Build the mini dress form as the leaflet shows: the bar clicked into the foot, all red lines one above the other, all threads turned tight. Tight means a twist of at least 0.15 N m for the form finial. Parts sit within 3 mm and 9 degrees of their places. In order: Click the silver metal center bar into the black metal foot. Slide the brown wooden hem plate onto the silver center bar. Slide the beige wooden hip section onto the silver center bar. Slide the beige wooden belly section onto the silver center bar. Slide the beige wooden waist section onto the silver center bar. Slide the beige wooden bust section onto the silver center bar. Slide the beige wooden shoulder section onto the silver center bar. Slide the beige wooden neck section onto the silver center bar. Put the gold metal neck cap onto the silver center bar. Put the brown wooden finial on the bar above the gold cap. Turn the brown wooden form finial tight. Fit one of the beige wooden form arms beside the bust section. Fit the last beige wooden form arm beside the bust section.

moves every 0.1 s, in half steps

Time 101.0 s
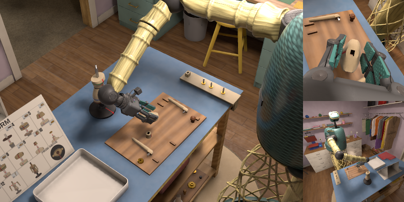C546 R492816529573567513517500402045e513719600

R472472534499538498500
R472474534500538500500
R472474534500538500500
R472474534500538500500
R473474533499536498500
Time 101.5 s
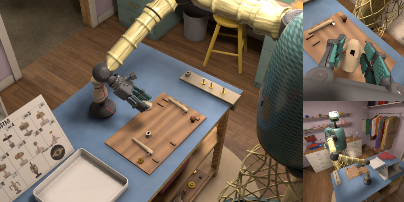C546 R485807538573567487482500402045e522716612

R472474534499536498500
R472476534500538500500
R472474534500538500500
R472472534500538500500
R470474535500538500500
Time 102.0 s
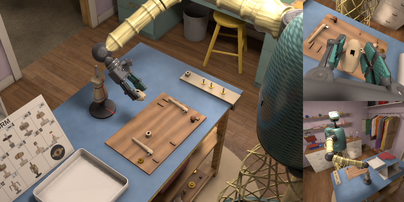C546 R478799547564567462449500414045e531713622

R472474534500538500500
R472474534500536500500
R472474534498536501500
R469474533498538501500
R470472535500538500500
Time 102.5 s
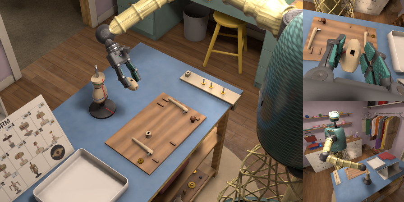C546 R471791556547567442423500437045e542710630

R470472535499538498500
R472474534499538498500
R470474535500538500500
R470474535500538500500
R470474535499538498500
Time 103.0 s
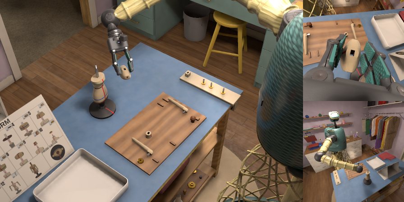C546 R463783565525567430405501468045e553708638

R470474535499538498500
R470474535499536498500
R471472537499536498500
R471472537501538497500
R470474535501538497500
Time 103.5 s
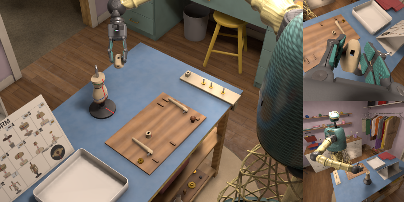C546 R456775574500566425400503502045e563705643

R470474535498538497500
R470472535498538497500
R473474536500538496500
R473474536500536496500
R475476532499532498500
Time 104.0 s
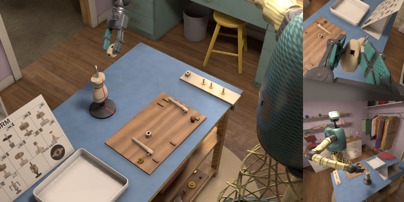C546 R449767584477566429407507536045e571702646

R476478526499528498500
R481486519501522497500
R485492514501514497500
R491498508
R495502503500502500500
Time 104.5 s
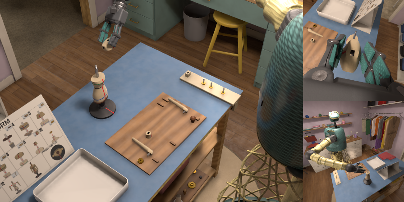C546 R445763588467567433415509551045e574700647

hold
hold
R490508487
R480512472
R468514456
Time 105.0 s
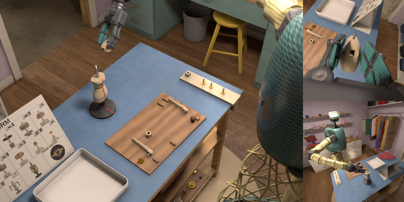C546 R444764586466566433415508552045e572700647

R462516446
R460518440501502502500
R460518440
R464516445501500502500
R468516452
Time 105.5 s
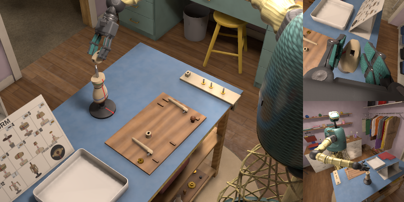C546 R435768570466567434415508552045e560700641

R477520470
R486524485
R495526496
R497528499
R496528500
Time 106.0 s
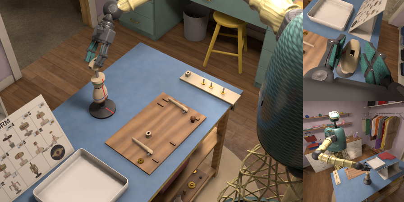C546 R432773566465566434415507552045e556702639

R496524500
R497520502
R498518501
hold
R496506500
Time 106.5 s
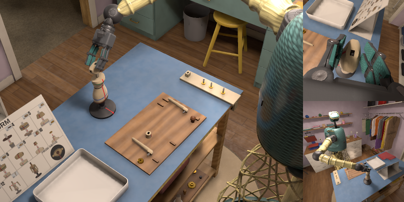C546 R432777566465566434415507552045e555704639

hold
hold
R496520500
R496538500
R496550500
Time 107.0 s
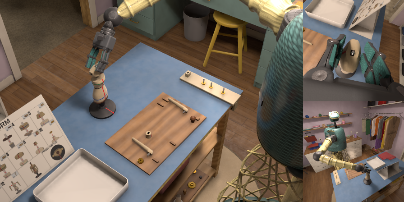C546 R432782565465567434415507552045e554705638

R497552502
R497542502
R497528499
hold
hold
hold
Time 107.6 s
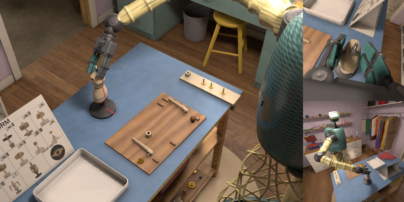C546 R432789566465566434415507552045e553709638

R496508500500500500517
hold
hold
hold
R501498506
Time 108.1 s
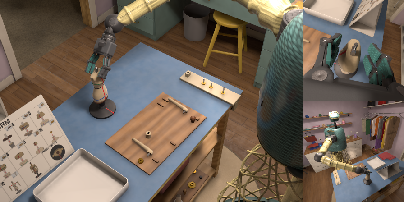C546 R432790565465566434415507552062e553710638

R507488515
R513474529
R521462541
R531454539503500501482
R543452528504498502500
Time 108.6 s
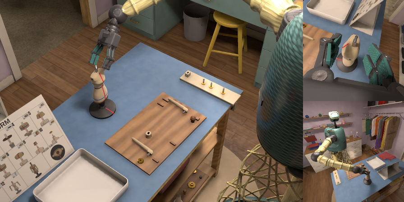C546 R437781573465567434415506552061e562706642

R551464495503496505500
R557488455503494505500
R560516430503492505500
R560534425502490503500
R557548429501490502500
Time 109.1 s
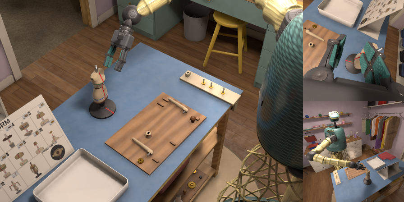C546 R454779562465567434412501548044e572703647

R555556433500492500500
R553558434500492500500
R553560434500492500500
R552562432500492500500
R552564435499492498500
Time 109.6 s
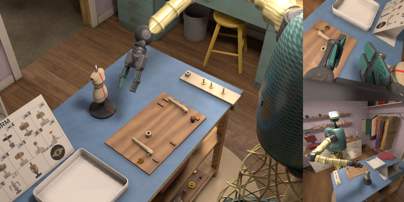C546 R470794544469567432409500541044e571707646

R549568439499492498500
R549572442500492500500
R546576446500492500500
R542580450500492500500
R536582456500492500500
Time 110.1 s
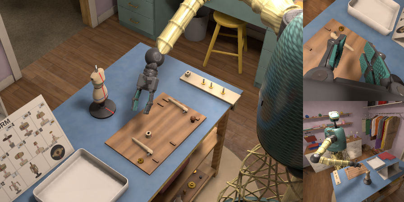C546 R483812528474567430406500534044e564714643

R529574463500494500500e483508492
R522560475502494499500
R514542484
R506528491
R501514497
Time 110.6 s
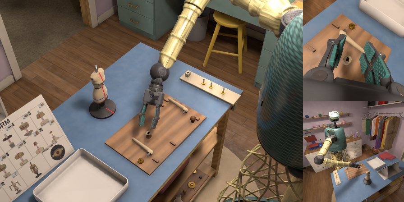C546 R490826521477567429405500531044e558719640

hold
hold
hold
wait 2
R493506504
hold
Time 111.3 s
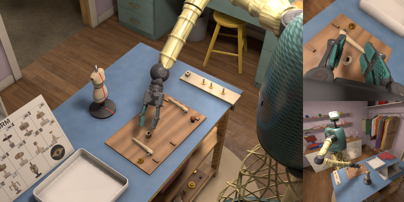C546 R490826521477567429405500531044e558719639

hold
hold
R498514501500502500500
R498526501500506500500
R499538503500508500500
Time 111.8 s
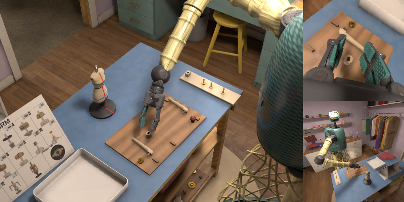C546 R490829521475567430406500534044e557720639

R498542501500508500500
R498546501
R497542502
R496536505
R495526503
